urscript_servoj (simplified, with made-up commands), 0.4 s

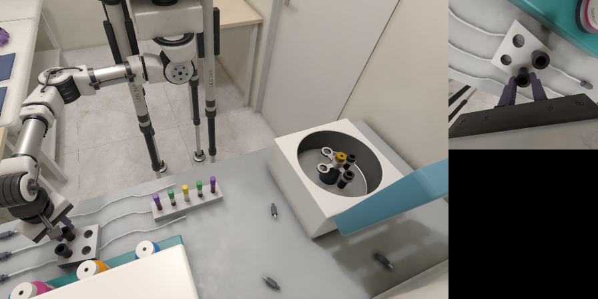R joints 92 91 -90 85 -88 90 -49, 616 -437 78, 0 0 -100, 67 -74 0, 28. Torso joints 590. Base. Camera 1017 -130 775, -59 24 -77, 35 94 3
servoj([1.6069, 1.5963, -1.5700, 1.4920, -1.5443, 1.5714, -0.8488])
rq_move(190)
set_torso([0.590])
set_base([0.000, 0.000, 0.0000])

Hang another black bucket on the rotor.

servoj([1.6061, 1.6311, -1.5410, 1.4878, -1.5123, 1.6031, -0.8503])
rq_move(214)
set_base([0.000, 0.000, -0.0001])
